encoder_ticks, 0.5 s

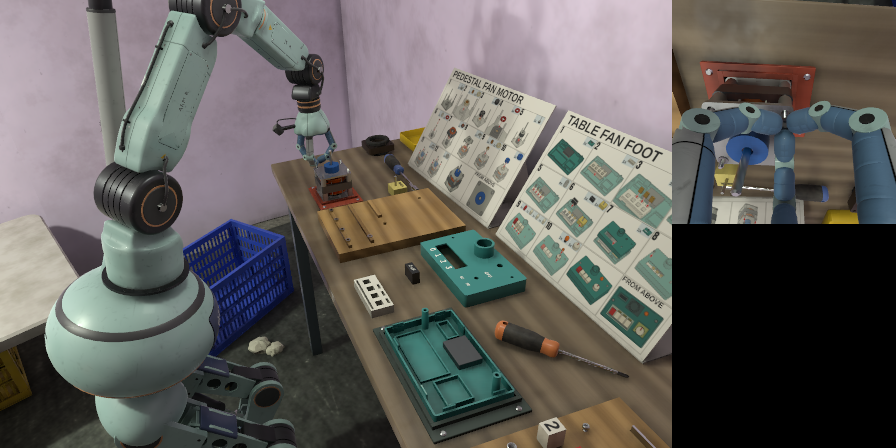R joints -39 23 99 -9 51 -18, 374 311 92, 0 0 -100, 46 89 0, 6, tips 0 -10 133, 10 5 133, -9 6 132. Torso joints 190. Base. Camera 107 -934 633, 20 84 -50, 95 -29 -9
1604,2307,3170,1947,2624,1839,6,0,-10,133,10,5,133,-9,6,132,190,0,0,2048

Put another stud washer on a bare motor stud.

1604,2310,3172,1946,2618,1839,0,0,-7,131,6,3,130,-4,3,129,190,0,0,2048
